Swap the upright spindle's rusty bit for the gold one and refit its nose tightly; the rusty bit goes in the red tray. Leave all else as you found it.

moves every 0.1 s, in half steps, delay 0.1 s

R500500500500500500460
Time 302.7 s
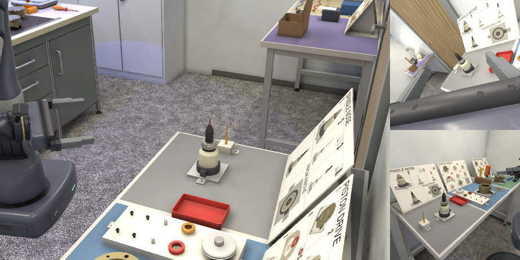C529 R440620478591507540535537414110e380552508

R507500504498496506500
R515502510496490514500
R523504517494482520500
R525506520494480525500
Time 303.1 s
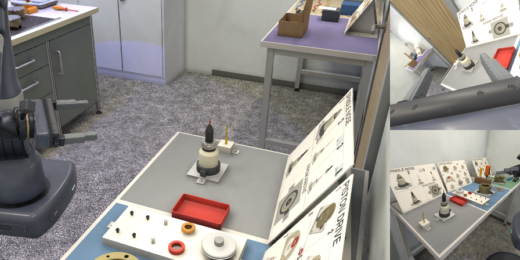C529 R443621480587517547538538416082e378552511

R527506522493480526500
R528506520492480528500
R529506518489482529500
R530506516487482528500
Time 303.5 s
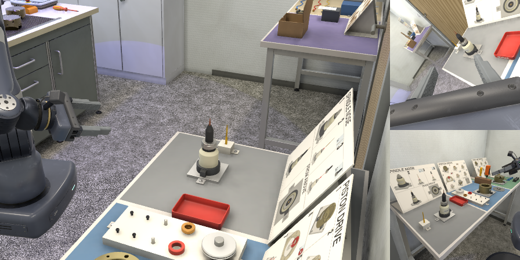C529 R448622484575535556542541419070e374553512

R532506518486484526500
R533506516483486527500
R535504515481486526500
R538504515480488525500
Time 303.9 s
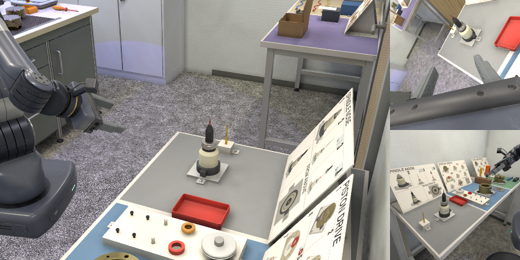C529 R455624488558556559543540419070e370552508

R540506516478490524500
R543506518476490523500
R548504518474490522500
R552504519472492518500
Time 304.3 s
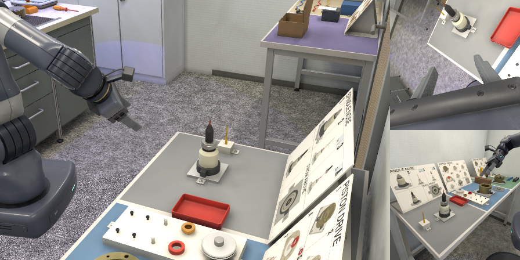C529 R466625492539577550544532416070e373551500

R556504524470492517500
R558502527470494517500
R566502534470496514500
R572502543471496512500
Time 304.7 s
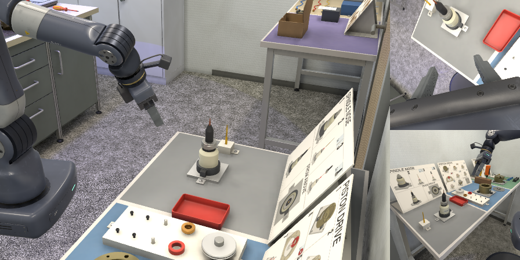C529 R478626497527590535545520413070e381551496

R574502551472496511500
R574500556476496508500
R571500564480498506500
R566500568482500503500
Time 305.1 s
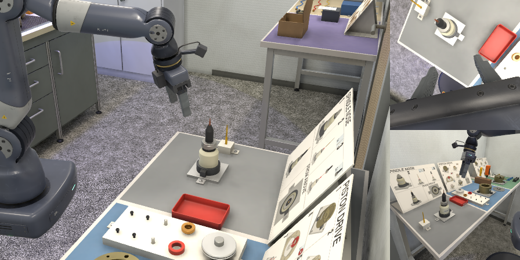C529 R496626511518597514547504412070e403553497

R562506570482500503500
R556518569485498505500
R544540554490498512500
R526564530493498519500
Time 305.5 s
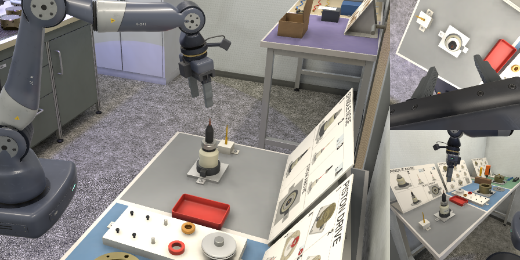C529 R508629524514599503547496412070e416558503

R510566514497500519500
R501546506499500516500
R499524502499500509500
R498510499
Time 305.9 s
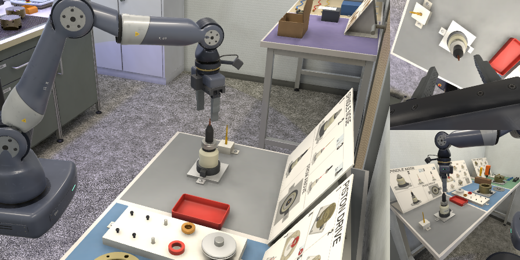C529 R511641528500600500548500412070e429565507

hold
hold
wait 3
R498496496
hold
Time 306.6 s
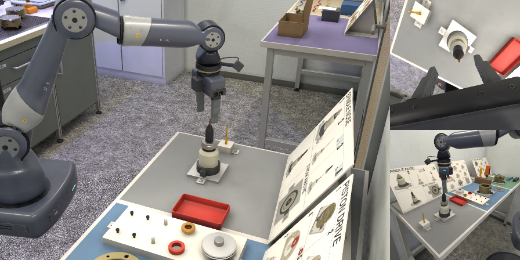C529 R511642528500600500548500412070e430566507

hold
R498500499500500500484
R499514497
R503530495
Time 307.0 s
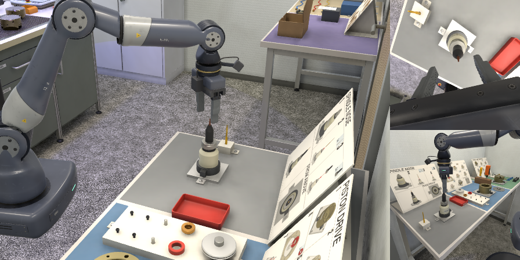C529 R511642527500600500548500412065e430566507

R507550493499502502500
R509562494
R506558494500502500500
R500550496
